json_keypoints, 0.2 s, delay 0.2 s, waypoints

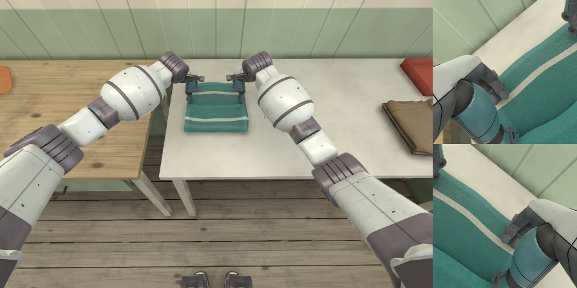R 831 -106 34, -4 0 -100, 99 13 -4, 55, tips 21 20 153, 30 96 155, 6 96 154. L 830 115 33, -4 1 -100, -99 13 4, 56, tips 21 -20 153, 30 -96 155, 6 -96 154. Base. Head 0 58. Camera 132 0 705, 53 0 -85, 0 -100 0
{"right": {"points": [836.3, -106.1, 154.0, 794.1, -111.2, 35.7, 868.7, -101.1, 32.6], "thumb": [20.9, 20.2, 152.9], "index": [29.6, 96.2, 154.6], "middle": [5.7, 95.9, 154.2]}, "left": {"points": [834.3, 113.7, 152.5, 792.4, 120.2, 34.1, 867.4, 110.2, 31.2], "thumb": [21.1, -19.8, 153.1], "index": [29.7, -95.9, 154.8], "middle": [5.8, -96.1, 154.2]}, "base": [0.0, 0.0, 0.000], "head": [-0.001, 1.012]}

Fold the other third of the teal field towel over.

{"right": {"points": [899.2, -106.1, 156.9, 857.7, -111.4, 38.4, 931.7, -101.4, 35.6], "thumb": [21.0, 19.9, 152.9], "index": [29.6, 95.8, 154.6], "middle": [5.7, 96.0, 154.2]}, "left": {"points": [899.1, 112.5, 154.6, 856.0, 119.2, 36.4, 931.8, 109.2, 33.0], "thumb": [21.3, -19.3, 153.1], "index": [29.7, -96.1, 154.8], "middle": [5.9, -96.8, 154.1]}, "base": [0.0, 0.1, 0.000], "head": [0.002, 1.012]}
